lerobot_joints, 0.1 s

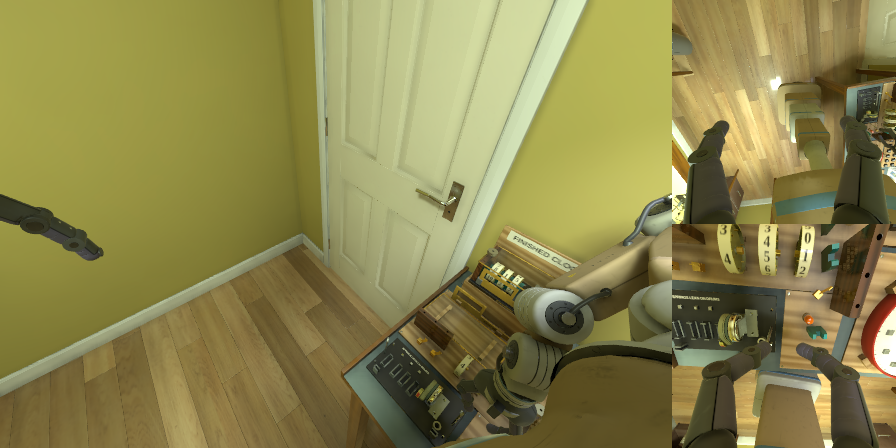R joints 57 79 -122 139 -40 -48 -62, 89 -369 113, -1 1 -100, -98 -18 1, 29, tips 0 -23 146, 0 22 146. L joints 148 3 -133 81 -65 63 -111, 400 159 530, 0 0 -100, 0 -100 0, 126, tips 0 75 146, 0 -74 147. Torso joints 669. Base. Head -30 40. Camera 88 -45 740, 66 -38 -65, -50 -87 0
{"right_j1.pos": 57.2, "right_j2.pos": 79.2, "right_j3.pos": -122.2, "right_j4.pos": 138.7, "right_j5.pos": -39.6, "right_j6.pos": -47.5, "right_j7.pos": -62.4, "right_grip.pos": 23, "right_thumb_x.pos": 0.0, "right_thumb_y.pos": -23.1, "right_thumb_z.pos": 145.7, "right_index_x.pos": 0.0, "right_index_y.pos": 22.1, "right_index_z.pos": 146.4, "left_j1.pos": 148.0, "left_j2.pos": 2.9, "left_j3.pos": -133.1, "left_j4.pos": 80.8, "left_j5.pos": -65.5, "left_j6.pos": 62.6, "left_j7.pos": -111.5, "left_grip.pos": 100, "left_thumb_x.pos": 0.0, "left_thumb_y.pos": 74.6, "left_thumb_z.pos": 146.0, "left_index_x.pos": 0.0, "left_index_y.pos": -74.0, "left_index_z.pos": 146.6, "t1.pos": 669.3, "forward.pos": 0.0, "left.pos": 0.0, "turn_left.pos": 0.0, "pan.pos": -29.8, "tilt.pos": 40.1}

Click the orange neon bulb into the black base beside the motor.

{"right_j1.pos": 45.1, "right_j2.pos": 83.1, "right_j3.pos": -126.3, "right_j4.pos": 133.5, "right_j5.pos": -13.0, "right_j6.pos": -47.5, "right_j7.pos": -84.5, "right_grip.pos": 8, "right_thumb_x.pos": 0.0, "right_thumb_y.pos": -12.1, "right_thumb_z.pos": 142.7, "right_index_x.pos": 0.0, "right_index_y.pos": 6.1, "right_index_z.pos": 141.4, "left_j1.pos": 147.8, "left_j2.pos": 2.8, "left_j3.pos": -133.4, "left_j4.pos": 80.4, "left_j5.pos": -65.4, "left_j6.pos": 62.7, "left_j7.pos": -111.8, "left_grip.pos": 100, "left_thumb_x.pos": 0.0, "left_thumb_y.pos": 74.6, "left_thumb_z.pos": 146.0, "left_index_x.pos": 0.0, "left_index_y.pos": -74.0, "left_index_z.pos": 146.6, "t1.pos": 669.3, "forward.pos": 0.2, "left.pos": 0.1, "turn_left.pos": 0.0, "pan.pos": -29.7, "tilt.pos": 40.1}
